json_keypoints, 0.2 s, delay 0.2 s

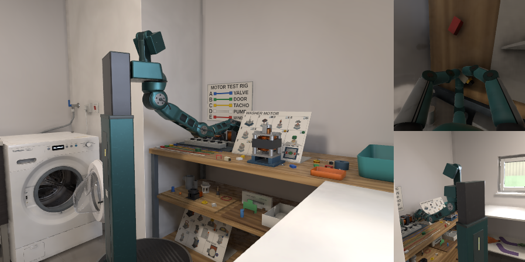R 820 38 24, 56 -12 -82, -80 19 -57, 9, tips 0 -8 148, 13 8 151, -13 8 151. Base. Camera -374 -1225 296, 50 86 -10, 87 -50 0
{"arm": {"points": [752.4, 52.2, 122.9, 831.1, 35.3, 32.7, 808.0, 40.7, 16.1], "thumb": [0.0, -7.6, 148.3], "index": [13.4, 7.7, 151.2], "middle": [-13.3, 7.7, 151.4]}, "base": [0.0, 0.0, 0.000]}

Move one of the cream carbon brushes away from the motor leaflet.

{"arm": {"points": [751.3, 50.7, 141.0, 827.5, 23.2, 51.8, 812.1, 27.2, 39.7], "thumb": [0.0, -6.1, 147.4], "index": [-2.1, 1.3, 142.8], "middle": [2.6, 1.2, 142.9]}}
